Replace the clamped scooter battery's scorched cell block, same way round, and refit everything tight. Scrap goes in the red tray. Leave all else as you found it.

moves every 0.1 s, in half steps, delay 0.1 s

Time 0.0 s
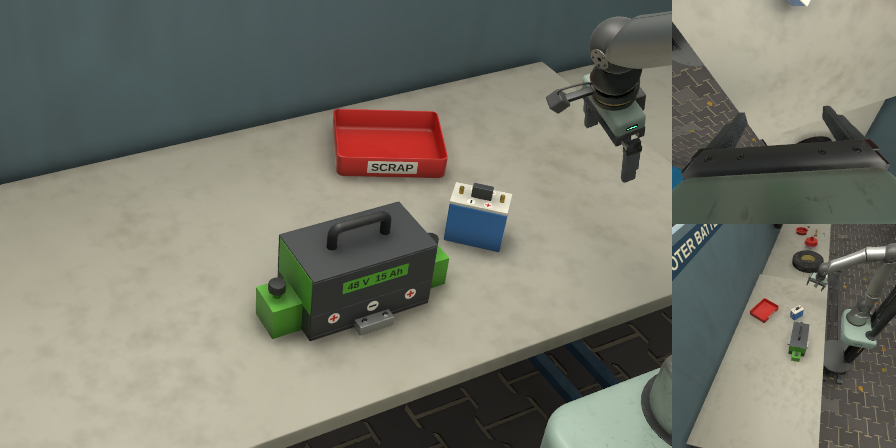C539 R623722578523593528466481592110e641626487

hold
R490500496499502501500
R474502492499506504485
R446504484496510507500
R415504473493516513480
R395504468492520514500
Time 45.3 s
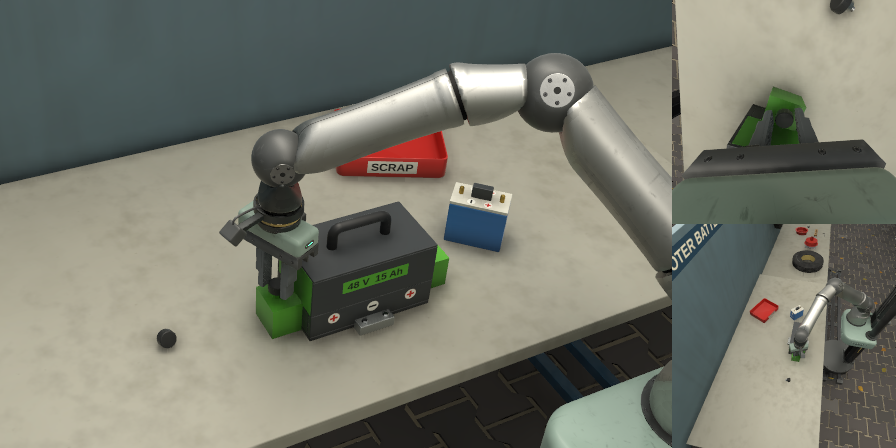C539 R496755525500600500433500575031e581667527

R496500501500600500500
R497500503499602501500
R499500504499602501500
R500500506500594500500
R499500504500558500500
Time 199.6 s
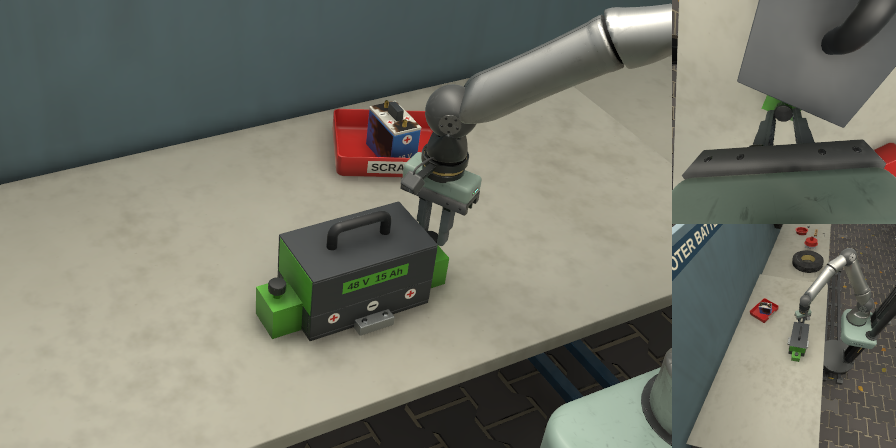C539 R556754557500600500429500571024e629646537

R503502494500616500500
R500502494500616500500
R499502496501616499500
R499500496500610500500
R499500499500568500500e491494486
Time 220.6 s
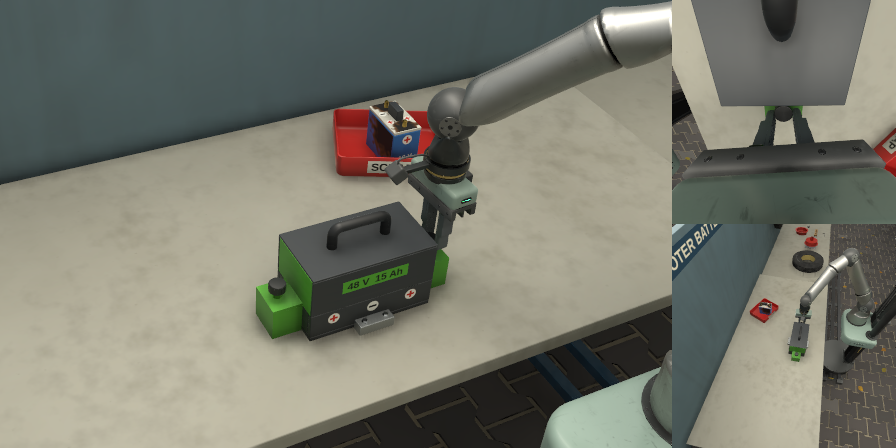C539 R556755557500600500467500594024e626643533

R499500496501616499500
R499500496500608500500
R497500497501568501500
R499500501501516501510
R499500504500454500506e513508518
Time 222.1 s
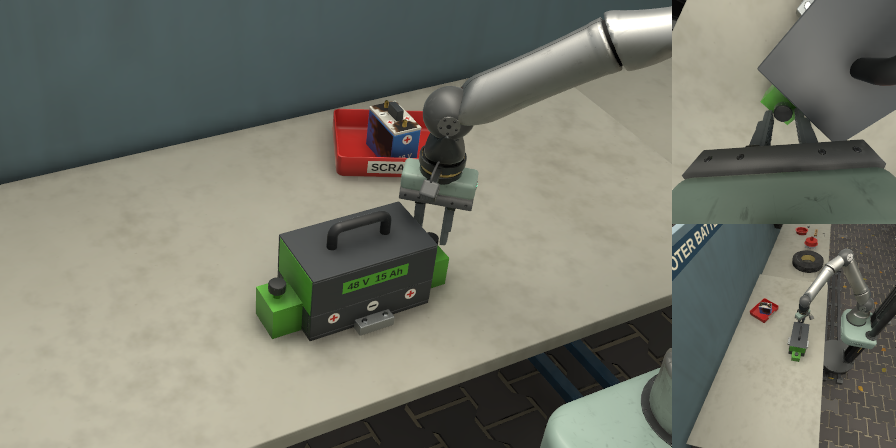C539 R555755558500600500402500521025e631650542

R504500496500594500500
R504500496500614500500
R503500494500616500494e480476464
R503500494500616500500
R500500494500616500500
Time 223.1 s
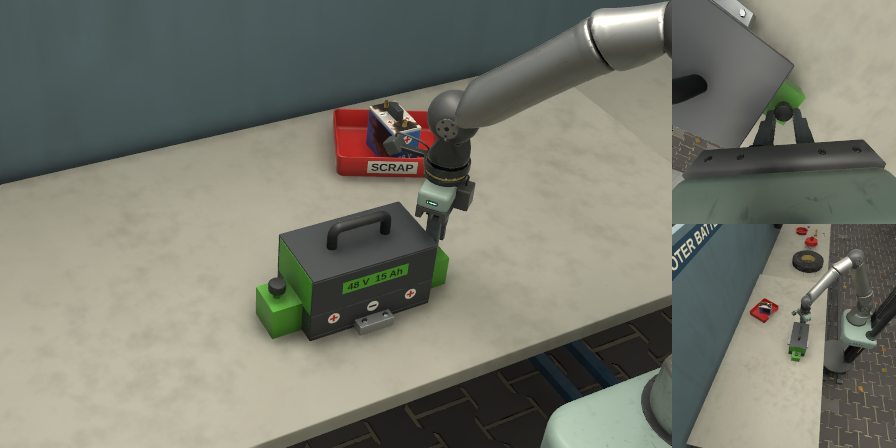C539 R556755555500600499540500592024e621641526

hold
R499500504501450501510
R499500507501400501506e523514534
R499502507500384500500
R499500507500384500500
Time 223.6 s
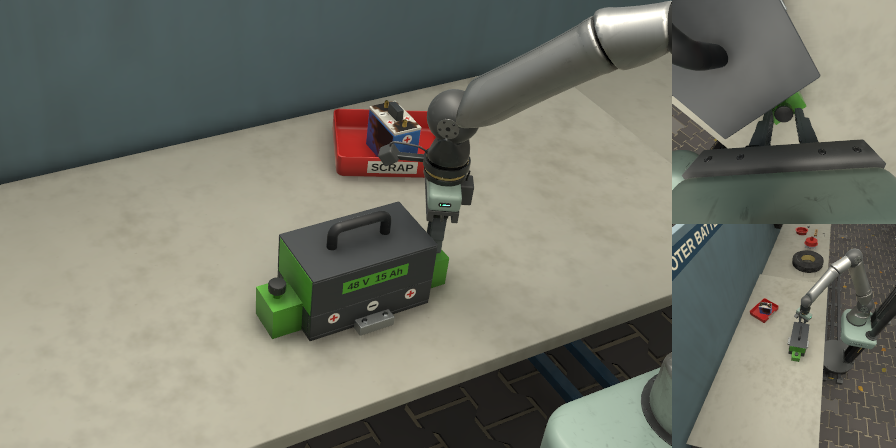C539 R556755557500600500482500598030e625643531

R497500506500384500500
R497500506500384500500
R496500504500384500500
R496500501500392500500e522528541
R496500501500432500500
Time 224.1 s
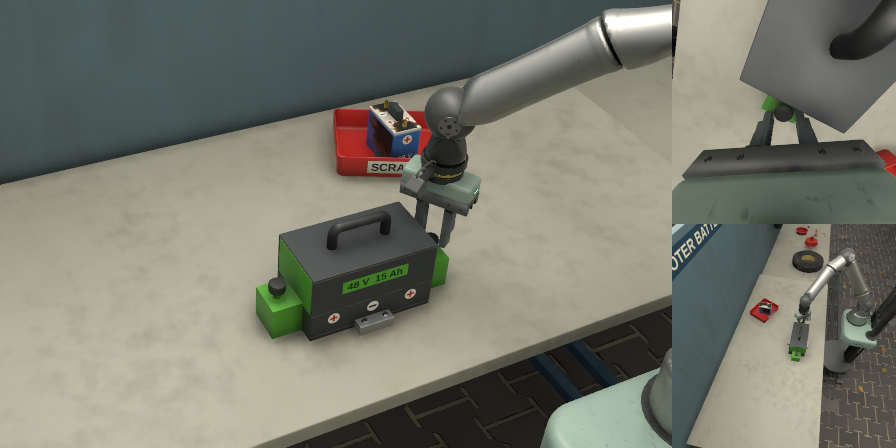C539 R555755558500600500404500529030e631650542

R499500501500486500490
R503500497500546500500
R506502497500594500500
R504500496500614500500
R504500496500616500500
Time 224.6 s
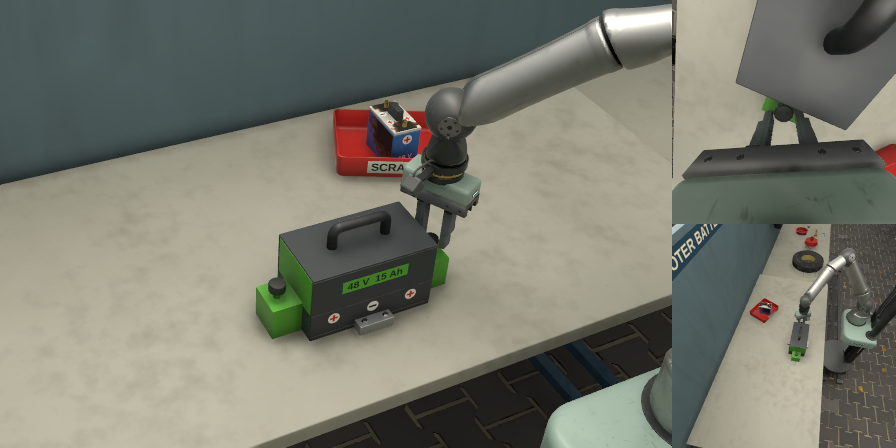C539 R556755557500600500429500571025e628646537

R503498494500616500500
R500498494500616500500e480484466
R499498496500616500494
R499498496500608500500
R499498499500566500500
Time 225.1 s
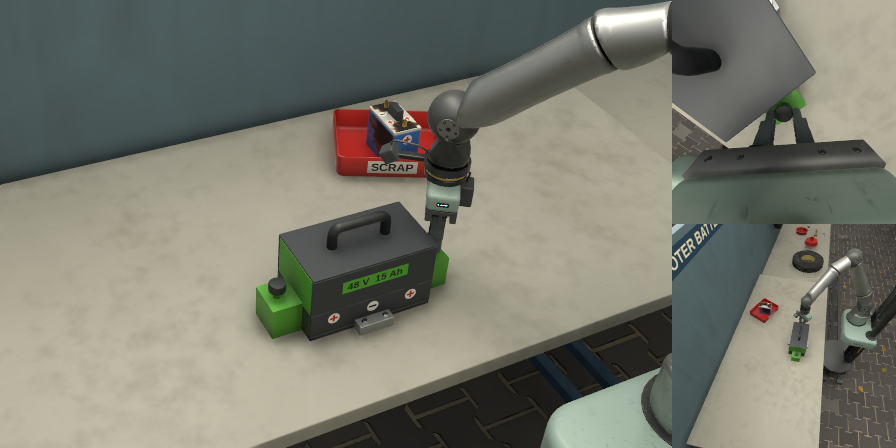C539 R556755556500600500530500595024e622641527

R499498501500514500510
R499498504500454500506
R500500506500406500500
R502502507500388500500
R500500506500384500500e526520539
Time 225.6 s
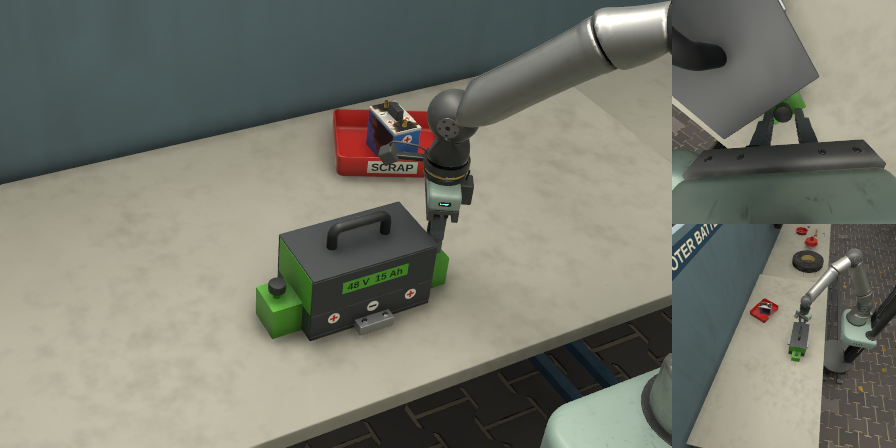C539 R556755557500600500482500598030e625643531

R499500504500382500500
R496500504500384500500
R494500503500384500500
R494500503500392500500
R497500503500434500500e515518528
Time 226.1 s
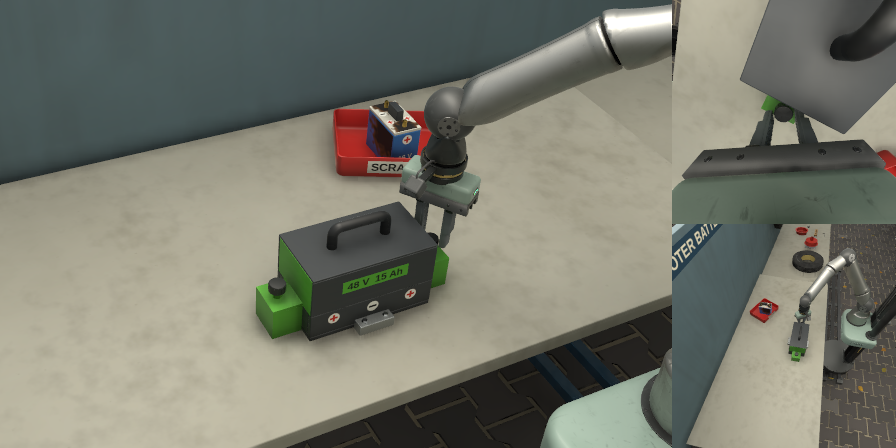C539 R555755558500600500404500529030e631649541

R499502501500486500490
R503502500500546500500
R504502496500594500500
R504502496500614500500
R503502494500618500494
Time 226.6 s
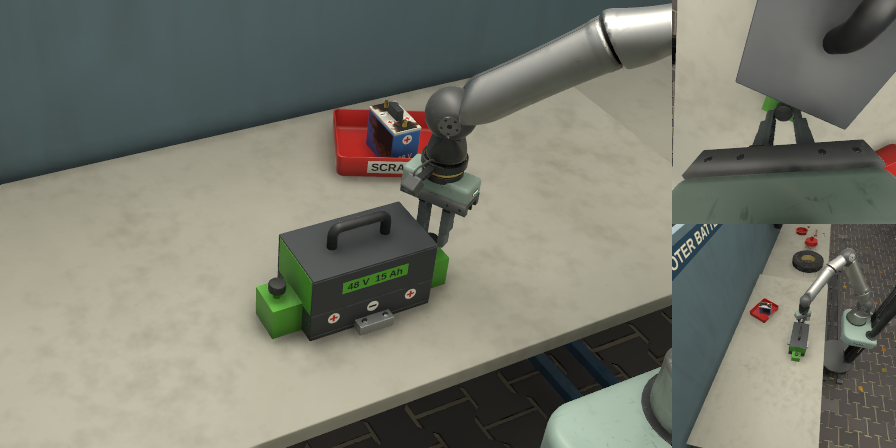C539 R556755557500600499429500571024e628646537

R503502494501616499500
R500502494501616499500e478484465
R499502496500616500500
R496502496501608501500
R496500499501568501500
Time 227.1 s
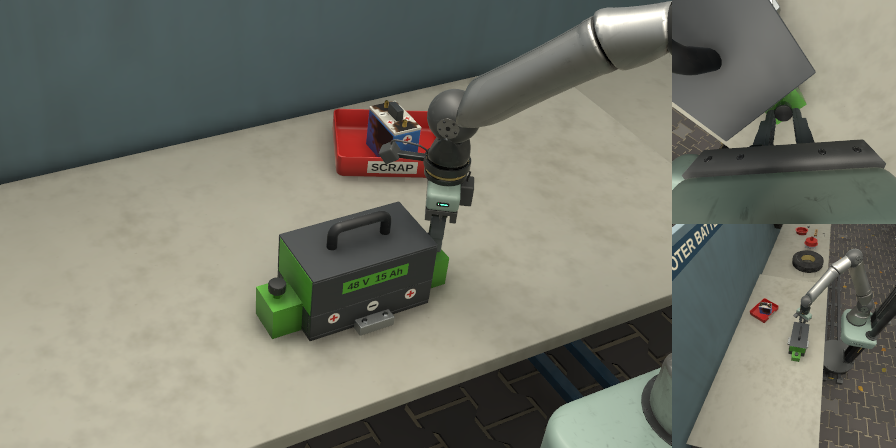C539 R556755556500600500530500595024e622641527

R497500503501516501510
R497500506500460500506
R497502506500418500500
R499502504500402500500
R497500503501398501500e523514534
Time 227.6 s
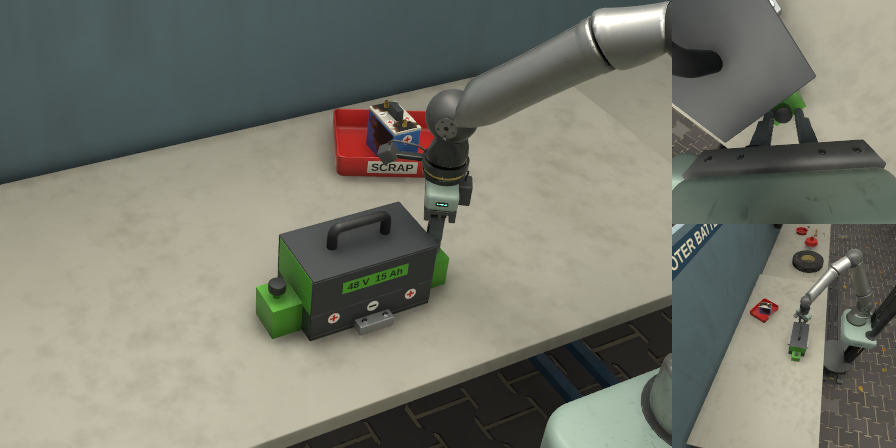C539 R556755556500600500489500599030e624643530

R497500503500398500500
R497500503500400500500
R497500500500400500500
R497500500500406500500
R497500500500442500500
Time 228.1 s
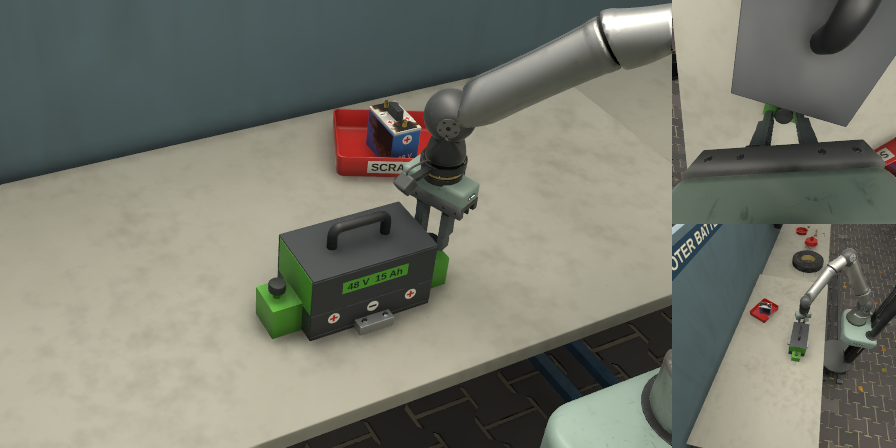C539 R555755557500600500413500549030e629648539

R499500499500488500470
R501500499500546500500
R501500499500594500500
R501500499500614500500e480480466
R501500499500616500500
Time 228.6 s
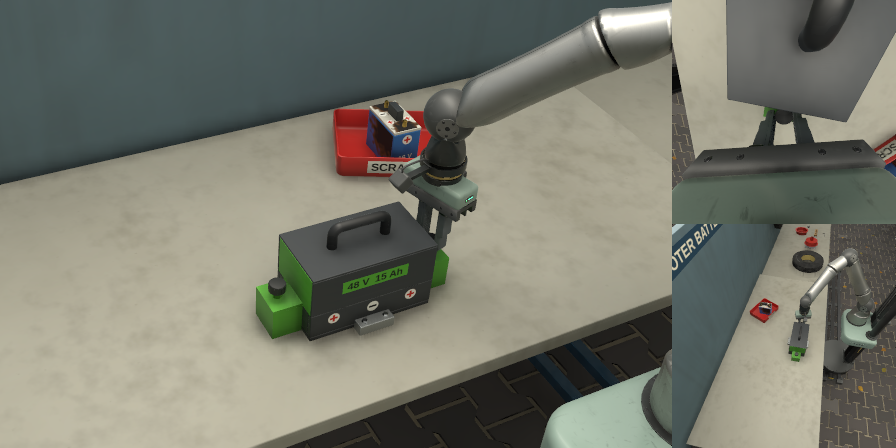C539 R555755556500600500446500584024e626645535

R500500500500616500500
R499500499500610500500
R499500501500570500500
hold
hold
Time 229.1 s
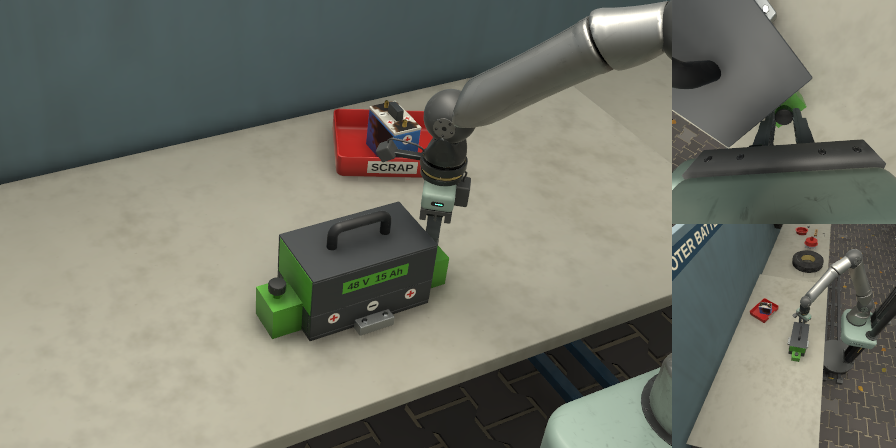C539 R555755556500600499517501599024e622642528

hold
R500500503500454500510
R500500503500406500507e522512529
R500500503500388500500
R500500503501394501500
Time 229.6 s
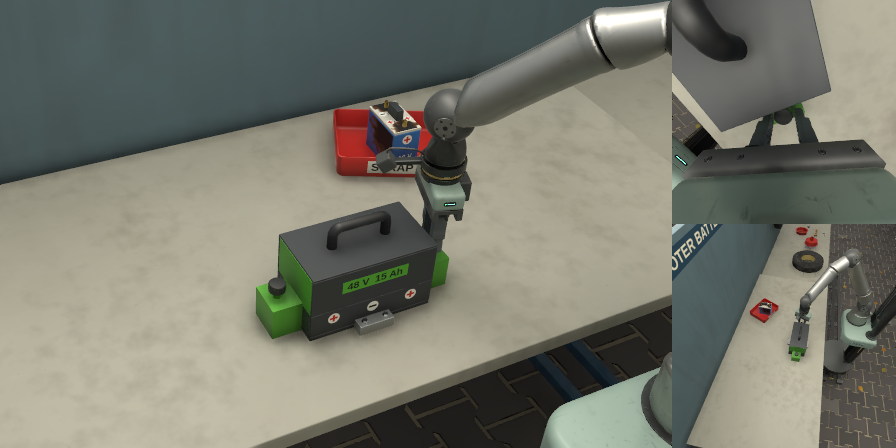C539 R555755557500600500461500592031e625644533

R500500500500434500500
R500500500500482500469
R500500500500530500500
R500500500500562500500
R499500499500574500500
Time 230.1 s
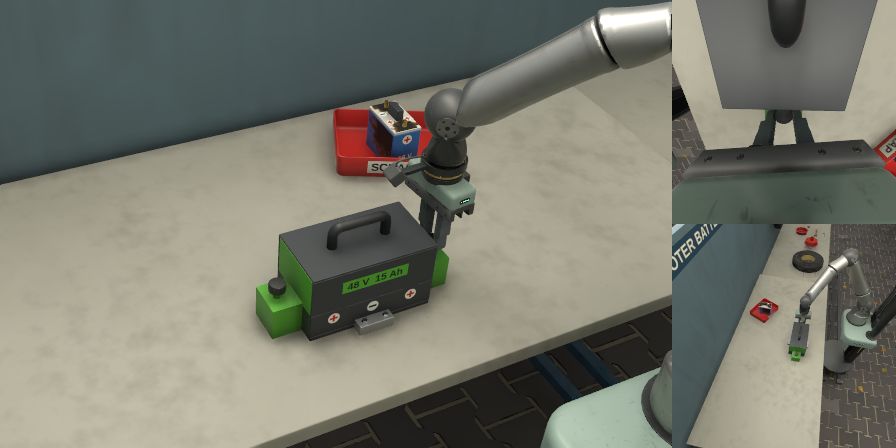C539 R555755556500600500455500589024e626644534

R499500499500578500500
R499500499501580501500e488492480
R500500500501574501500
R501500501500548500500
hold
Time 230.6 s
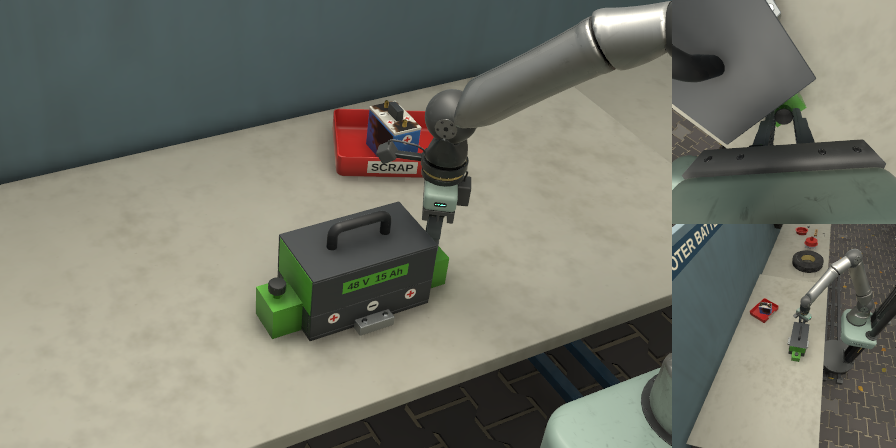C539 R555755556500600500516500599024e622642529

hold
R500500503500502500510
R500500503500502500507
hold
hold
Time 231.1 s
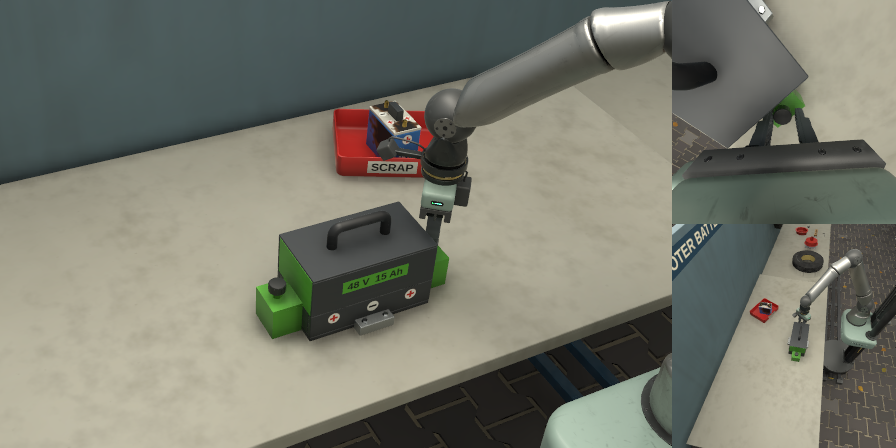C539 R555755556500600500518500598031e622642529

hold
hold
R499486499
R500468497500500500503
R503448497501500501500
R504432499504500504515
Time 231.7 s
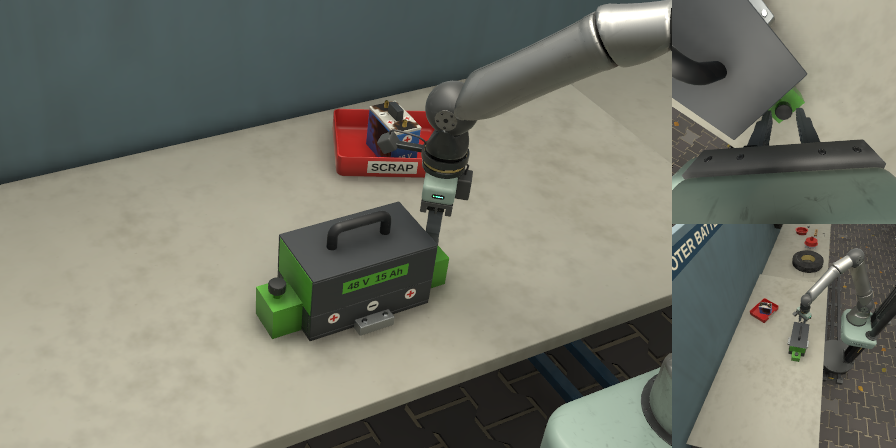C539 R555748556499600500518500598034e625639525

R507412496513500512500
R508398491522500524514
R511392488526500528500
R514398488525500526507
R512420487519500521500
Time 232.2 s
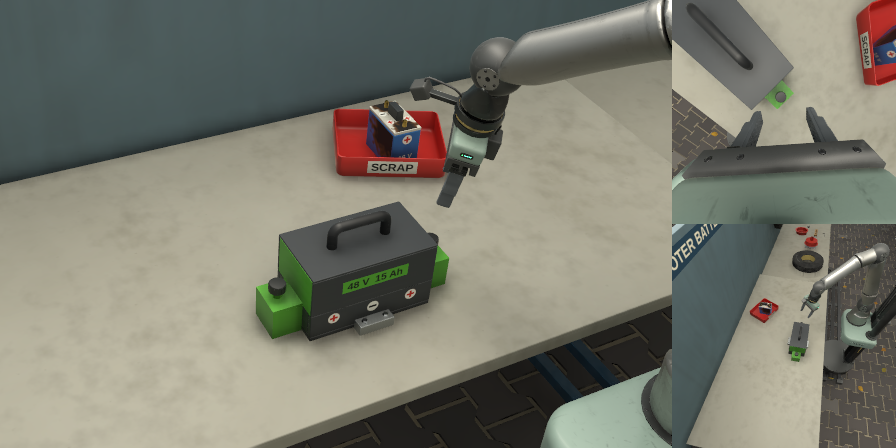C539 R558721554479596519520485597070e636627493

R511446488514500517500
R508484494512500514500
R507516496509500511500
R501532499507500510500
R500530500509500508500
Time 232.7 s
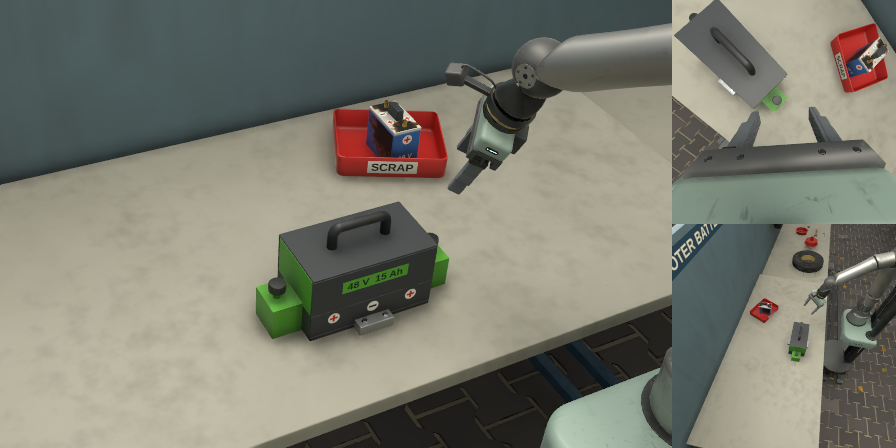C539 R560718552467590530522477595070e637626477

R500518500
hold
hold
hold
hold
